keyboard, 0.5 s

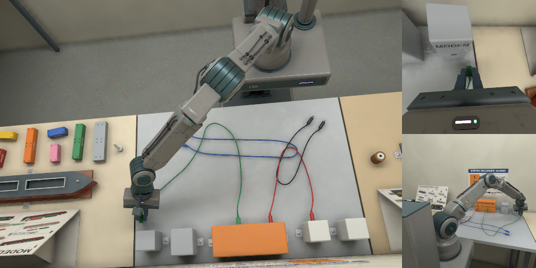R -317 1102 114, -22 84 -50, -97 -24 2, 13. Base. Camera 1155, -10 94 34, 99 10 0

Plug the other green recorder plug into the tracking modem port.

> d15 r6 w2 i1 q1 j18 x3
